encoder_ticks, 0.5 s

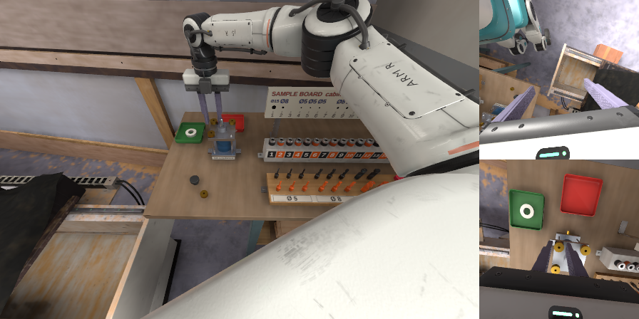R joints 105 14 -115 48 -65 84 58, 616 -165 134, 0 0 -100, -46 -89 0, 35. L joints -8 125 41 112 -46 101 -138, 318 305 345, 0 0 -100, 0 100 0, 128. Torso joints 344. Base. Head -26 50. Camera 139 -34 488, 57 -29 -77, -45 -90 0
3238,2206,734,2599,1310,3003,2703,35,1962,3469,2511,3320,1529,3196,473,128,344,0,0,2048,1747,2618

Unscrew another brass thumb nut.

3264,2193,658,2601,1381,2972,3383,35,1962,3468,2510,3321,1528,3195,473,128,345,0,0,2048,1747,2617
